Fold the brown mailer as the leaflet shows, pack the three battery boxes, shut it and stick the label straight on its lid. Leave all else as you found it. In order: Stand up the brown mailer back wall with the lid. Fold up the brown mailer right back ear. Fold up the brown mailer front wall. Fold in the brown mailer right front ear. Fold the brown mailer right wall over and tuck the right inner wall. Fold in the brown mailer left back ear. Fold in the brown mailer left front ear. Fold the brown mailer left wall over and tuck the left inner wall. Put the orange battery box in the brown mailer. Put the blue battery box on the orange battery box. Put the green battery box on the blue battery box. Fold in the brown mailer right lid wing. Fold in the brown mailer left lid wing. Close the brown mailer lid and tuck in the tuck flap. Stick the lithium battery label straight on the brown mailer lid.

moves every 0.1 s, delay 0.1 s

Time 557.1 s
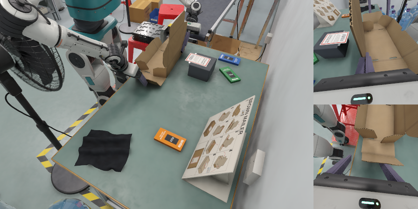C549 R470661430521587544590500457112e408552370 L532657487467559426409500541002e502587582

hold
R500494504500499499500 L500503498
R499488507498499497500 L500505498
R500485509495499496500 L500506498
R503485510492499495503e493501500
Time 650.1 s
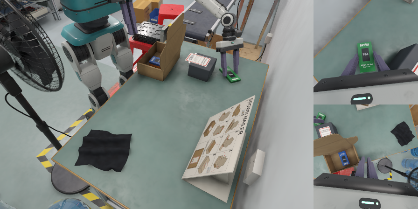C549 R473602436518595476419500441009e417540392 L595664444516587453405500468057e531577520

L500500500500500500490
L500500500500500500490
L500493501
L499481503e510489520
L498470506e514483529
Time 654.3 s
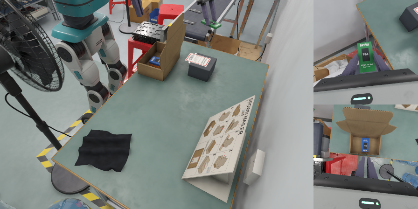C549 R479602479526595484449500414009e440508423 L584640539533587463426500433057e497565600

Re492473516
hold
hold
hold
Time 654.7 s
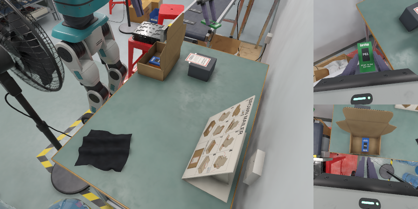C549 R479602479526595485449500414009e438501427 L584640539533587463426500433057e497565600

R501498487500492499500 L479500494500497500500
R502497474501485499500 L457501488500494500500
R502497468501482499500 L447501485500493500500
R502497468500482498500e470505463 L447502485500493501500
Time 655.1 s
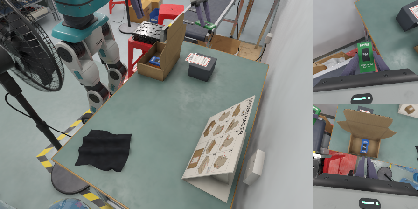C549 R479601470530595491465502406009e431503415 L569641534537587466431501428057e493564609

R503497469500482498500e468506466 L448503486500493501500
R502496469500482499500e467510467 L449502486499493500500
R502497469500482499500e467513469 L449501485499493500500
R502498469500482499500e465513471 L449502483500493501500
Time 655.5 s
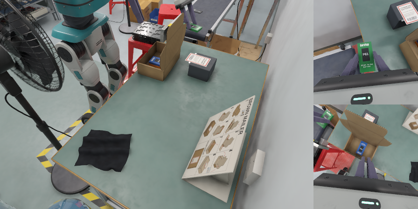C549 R481599456533594500492503400009e417507400 L547641528540586469439500421057e489565615

R502497469501482498500e465515475 L453502478500494501500
R502497469500482498505 L457501471500494501500
R503498470500482498500 L462501464500495500500
R504500472500482499504 L467500459500496500500
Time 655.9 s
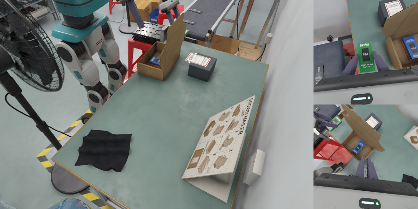C549 R482598443534593510519504402009e403515390 L528642515543586473446500416057e491571607

R506501474500482499500 L471500455500496501500
R507502476500482498507 L476499452500497500500e511518450
R508503478500482498500 L477499451500497500500e509515447
R509505480500481498507 L477498451e504514446
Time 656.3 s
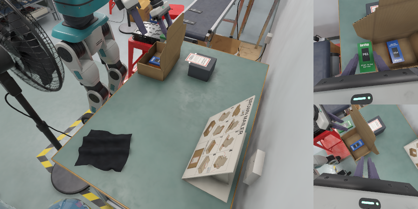C549 R485599433532592520545504411013e397522387 L517642495544587476451500413057e496580586

R511507482500481498500 L477498452499498500500e499513446
R512508484500482498514 L478499452499497500500e495510446
R513510486500482498500 L478503454500497500500e491509448
R515511488500482498520 L480509459500498500500e488509455
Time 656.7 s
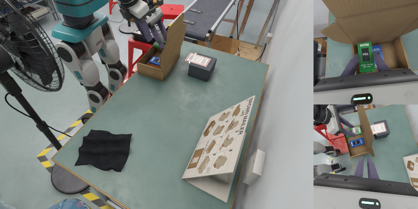C549 R490602425527592529568503426013e400527386 L507642474545587478455500411057e494585562

R516512489500482499500 L487523474e487511473
R516512489500482499508 L494533488499500500500e489513490
R516513489500482498500 L499533497e491512499
R515512490500483498500 L500526500e493509502
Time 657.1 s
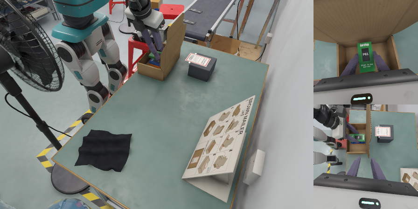C549 R497608421520591537585503448040e410532389 L504654466545586478456500410057e489590555

R509507494500490498500 L499514501
R503503498 L500504501
L500502501
hold
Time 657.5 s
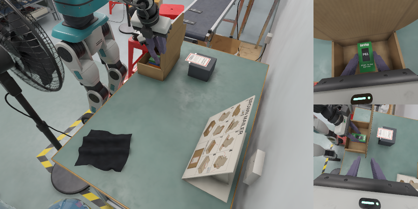C549 R499610419518590539590502456040e414534390 L504657466545586477456500410057e488591555

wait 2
L500502501501500500519
hold
R500500500500499500500
hold
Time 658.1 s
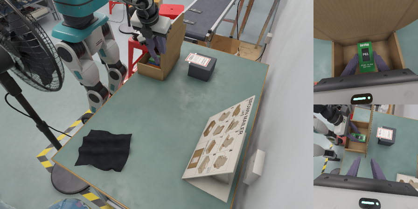C549 R499610419518591539590501455040e414534390 L504657466545586478456500410057e488591555

hold
hold
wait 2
L500497500
L500486500
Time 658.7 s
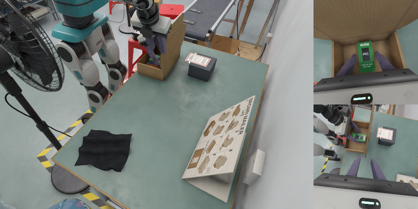C549 R499610419518591539590501456040e414534390 L504657467545587478456500410076e488591555

L500473500
L500467500
L501468501499499501500e510487500
L503477508498497507500e510490511
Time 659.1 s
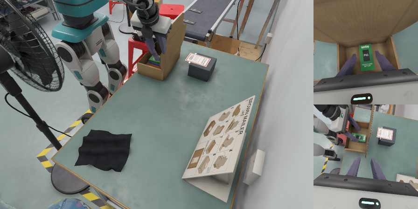C549 R499610419518591539590501456040e414534390 L504646467545587478456500410076e492586555

L505487516496494513500
L505492519495493516500
L504492519495493517500
L504491518495493517500
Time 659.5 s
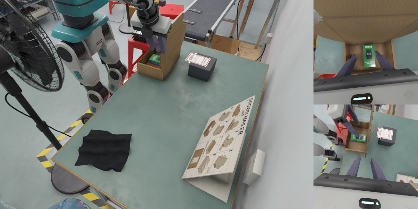C549 R499610419518591539590501456040e414534390 L506640473530592475465486407076e494585566

L505491518495493517500
L505490518495492517500
L505490518495492517500
L505490518495493516500
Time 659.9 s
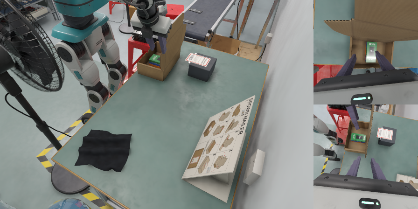C549 R499610419518591539590501456040e414534390 L507635481509595469481471406076e494584577

L505490518495493516500
L504490518495493517500
L505489518494493517500
L506489518494493516500
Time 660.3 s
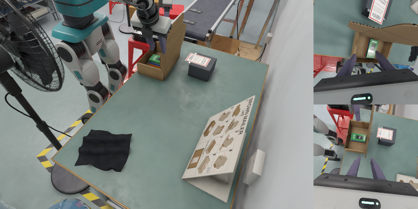C549 R499610419518590539590501456040e414534390 L509631489489592461500461408076e493584586

L505489518495493516500
L505488517495493517500
L505488515495493517500
L506489513495493517500
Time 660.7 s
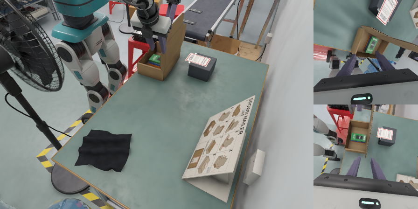C549 R499610419518591539590501456040e414534390 L512626497472583451520455413076e491584593

L507488511495493516496
L508488509495493516500
L508488506495493517493
L508488503495493517500
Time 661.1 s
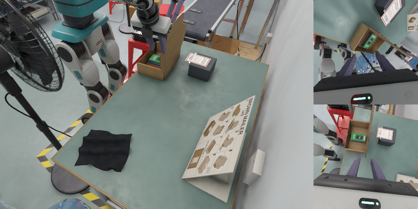C549 R499610419518591539590501456040e414534390 L515620501459570441540456420076e491584594

L509488501495493516496
L509488499495493516500
L510488496495493516496
L511488494495493516500
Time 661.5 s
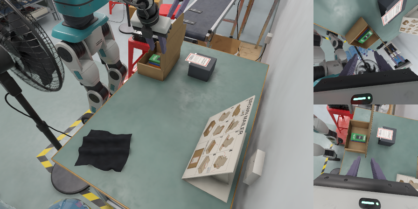C549 R499610419518591539590501456040e414534390 L519615502450553431559462428061e491585591

L511488493494493516495
L511488491494493517500
L513487489495493517494
L513488488495493516500
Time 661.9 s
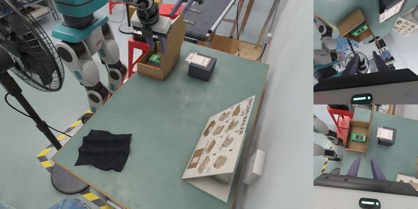C549 R499610419518591539590501456040e414534390 L524610498447533422574473438050e493585584

L513488488495492516495
L513488488495492516500
L514488488495493516495
L515488488495493516500
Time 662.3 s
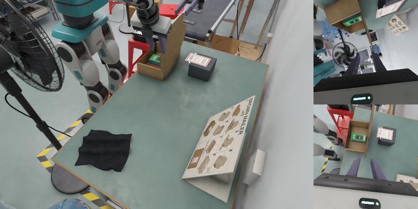C549 R499610419518591539590501456040e414534390 L530604493450514414585489449040e494585577

L513489489495493515500
L508493494497495510500
hold
hold
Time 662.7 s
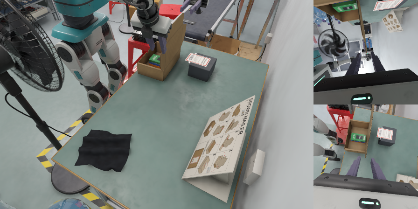C549 R499610419518591539590501456040e414534390 L534600490456500410590502456040e494586573

hold
hold
hold
L500500499
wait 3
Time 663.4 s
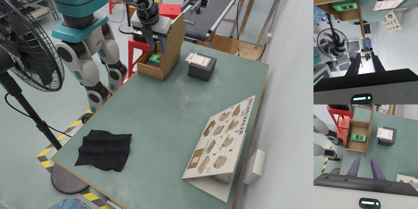C549 R499610419518591539590501456040e414534390 L534601489456500410590502456040e494586573

R503512505500500500495 L495500489500500500495
R505525509500500500490 L490500479500500500490e497505498
R505531511 L487500475
R506529512500500500485 L488500476500500500485
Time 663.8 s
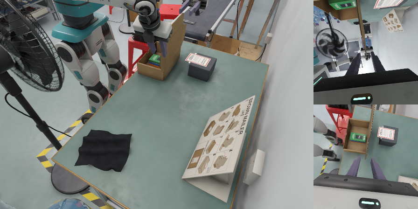C549 R501619422517591539590502456037e417538391 L531600482456500410590502456030e493588573

R506528512e511509506 L487500476
R505527511 L488500477
R503517506 L493500486
R501506502
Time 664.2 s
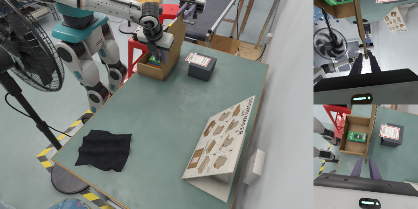C549 R503629427517591539590502456025e421542393 L526601473456500410590502456025e491590570

L500500500
R500500500500501500475 L500500500499500500475
hold
L500500500500500500500
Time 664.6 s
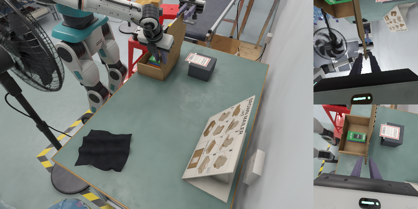C549 R503629427518591539589502455015e421542393 L526601473456500410590501456025e491590569

hold
hold
hold
L499500500500500499500
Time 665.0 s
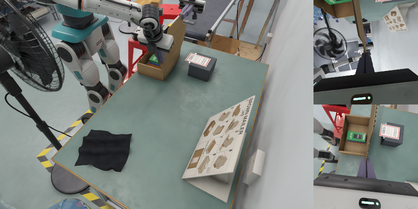C549 R503629427518591539589502455002e421542393 L526601473456500410590501456002e491590570

L497500502496500493500
L494500503493500486500
L493501504492500483500
L493502504491501482500
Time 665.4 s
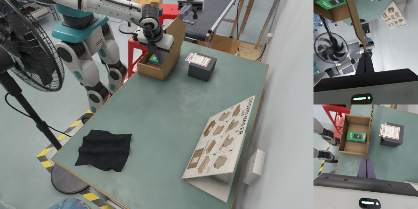C549 R503629427518591539590501456002e421542393 L524601474456500410589483457002e489593572

L493502504491501482500
L493503503491500482500
L493503503491500482500
L493504503491501482500
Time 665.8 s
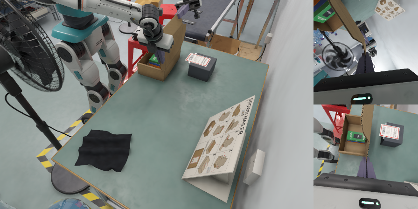C549 R503629427518591538590501455002e421542393 L521602476456500410580455461002e486596574

L494505503491501482500
L494505503491500482500
L494506503491500483500e496503505
L495506503491500483500
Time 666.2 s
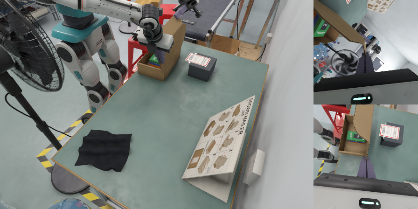C549 R503629427518591538590501455002e421542393 L519604477456500410565431468002e484598576

L495506502491500482500
L496507502491500482500
L496507502491501483500
L497507502491500483500
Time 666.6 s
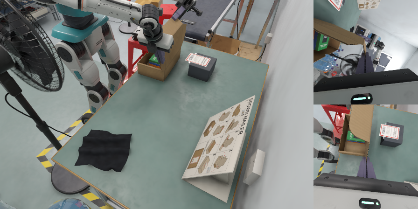C549 R503629427518591538589501455002e421542393 L517607478456500410545413478002e482600576

L497508502491500482500
L498508501491500482500
L498508501491500483500
L499508501491500483500
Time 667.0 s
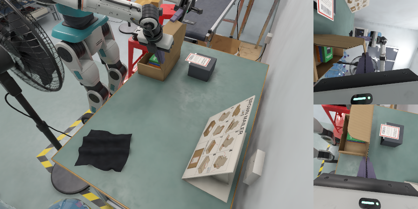C549 R503629427518591539589501455002e421542393 L515610478456500410520403490002e480601575

L499508501491500483500
L500508500491500482500
L500508500491500482500
L501508500491500483500
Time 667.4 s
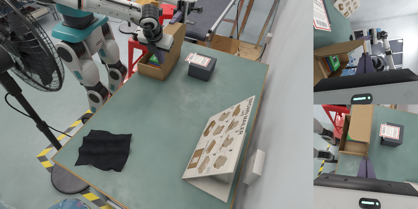C549 R503629427518591539590501455002e421542393 L515614479456500410494400503002e479602573

L501508499491500483500
L502508499491500483500
L502507499491500482500
L503507499491500482500
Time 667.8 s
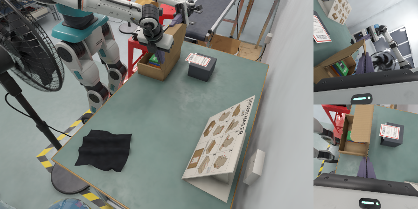C549 R503629427518591539590501455002e421542393 L516617478456500410468406515002e479602571

L503507498491500483500
L504507498491500483500
L504506498491500482500
L504505498491500483514
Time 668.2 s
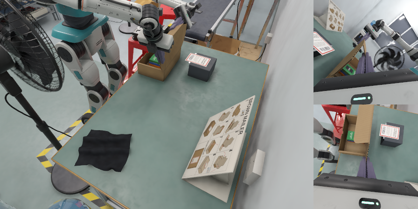C549 R503629427518591539590501455002e421542393 L517620477456500410446420526002e481601567

L503503499494500490500
L501501499498500496500
hold
hold
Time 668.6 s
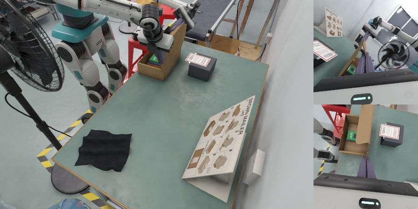C549 R503629427518591539589501455002e421542393 L518621477456500410439427530016e482600566

hold
L501501503
L508501515
L515501529
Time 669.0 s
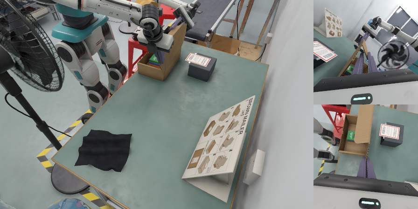C549 R503629427518591539589502455002e421542393 L519621479455500410439427530016e482599567

L519501535
L518501534501500499503
L515499526503503493500
L511498517507505488500
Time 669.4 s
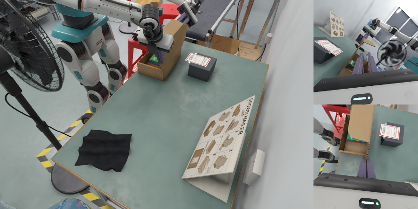C549 R503629427518591539590502455002e421542393 L526621493454504411436429530016e488593570

L508498509509506485500
L505499505509507485503
L505498503508507485500e508487507
L505498503508506486500
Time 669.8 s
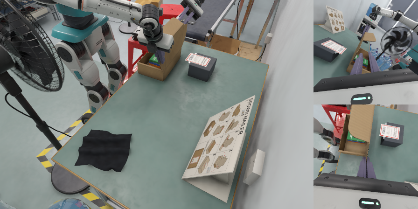C549 R503629427518590539590502455002e421542393 L529620496449526418424441528022e493587573

L503499502505503491500
hold
hold
hold
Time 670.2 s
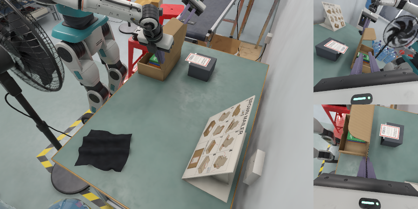C549 R503629427518590539589502455002e421542393 L530620497450534420421446528022e494586574

L502499501504503494500
L505498503507506487504
L507497504508506485500
L506498504509506485506
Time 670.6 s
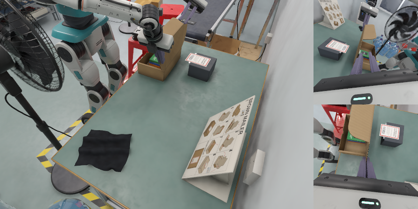C549 R503629427518590539589502455002e421542393 L532619498451547427415456529022e495583575

L506498503509506485500
L507497503508507485500
L507498504508507485500
L508497504508506485503
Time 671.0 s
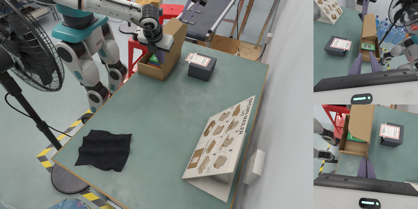C549 R503629427518590539589502455002e421542393 L535618499457567439410472533028e498579576

L507498504508506485500
L507497503509506485500
L507498503509506485500
L507500501508506485500
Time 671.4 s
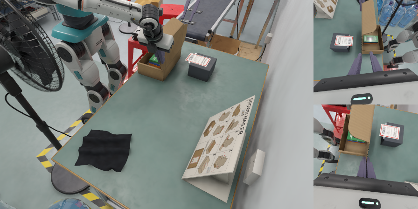C549 R503629427518590539589502455002e421542393 L538617501469583453408488538031e499576577

L504505497507506487500
L500510491506505489497
L495515485504503493500
L491520482502501498494
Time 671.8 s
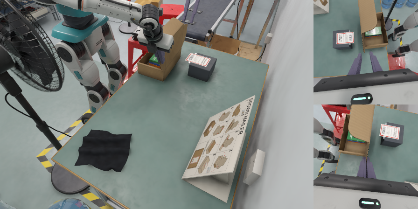C549 R503629427518590539589502455002e421542393 L538621498480591463410499544030e499576575

L490521481500500500500
L490520483
L494512489
L498504496
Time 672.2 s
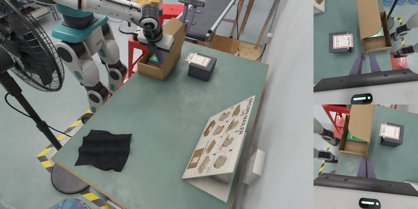C549 R503629427518590539589502455002e421542393 L534629491480591463410499544025e498580571

hold
L500500500500500500475
hold
hold
hold
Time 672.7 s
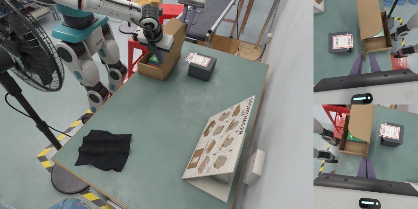C549 R503629427518590539590502455002e421542393 L535629490480591463410499544004e498580570

hold
hold
R500499500500501500500 L499500500500499500500
R498499501499507500500 L497500501500492500500
R496499503499515500500 L495500502500485500500
